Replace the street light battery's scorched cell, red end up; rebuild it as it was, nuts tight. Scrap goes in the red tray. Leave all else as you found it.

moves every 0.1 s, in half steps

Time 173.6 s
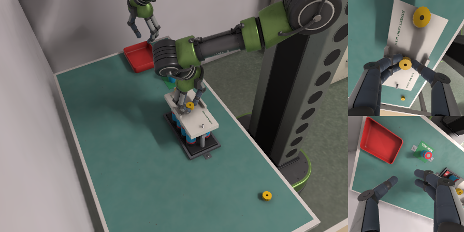C550 R463663484500600500587500451035t500474645i512526646m488526646e555587509 L501680414499600499579501561017t500518644i512484646m488484646e566589401

L500498502502334500500
L500496502502334500500
L500496502502334500500
L500498502502334500500
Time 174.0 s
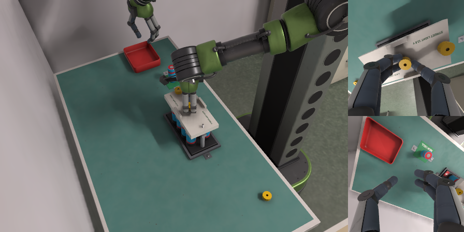C550 R463663484500600500587500451035t500474645i512526646m488526646e555587509 L501680414500600499492501600017t500518644i512484646m488483646e579590400

L500498502502338500500
L500498500502352502500
L500496502502374504500
L500496502502414504500
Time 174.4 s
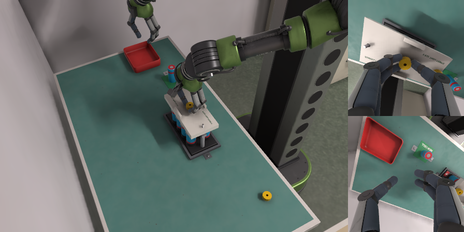C550 R463663484500600500587500451035t500474645i512526646m488526646e555587509 L501680414501600500425501566017t500518644i512484646m488483646e591589400

L500498502500452504500
L500498502500480502500
hold
hold
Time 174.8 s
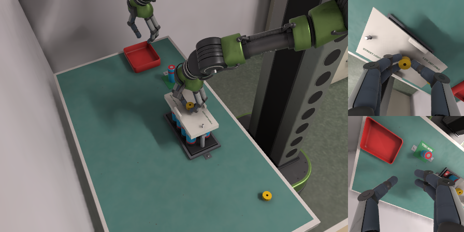C550 R463663484500600500587500451035t500474645i512526646m488526646e555587509 L501680414500600501416500554017t500517644i512483647m488483646e594589399

hold
L502498502498526500500t500494498i500506498m500506498
L502498502498554500500t500498499i500502499m500502499
L504498502498594500500t500501500i500499500m500499500
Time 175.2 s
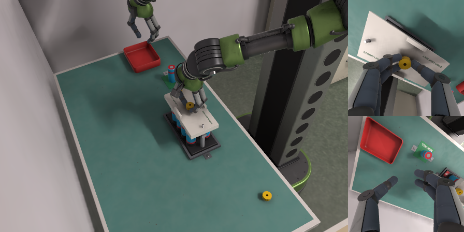C550 R463663484500600500587500451035t500474645i512526646m488526646e555587509 L501680414500600500421500562018t500518644i512483647m488483646e593589399

L502498502500628500500t500502500i500498500m500497500
L502498502502650500500t500503500i500497500m500496500
L502498502502662500500m500497500
L502498502504666500500t500501500
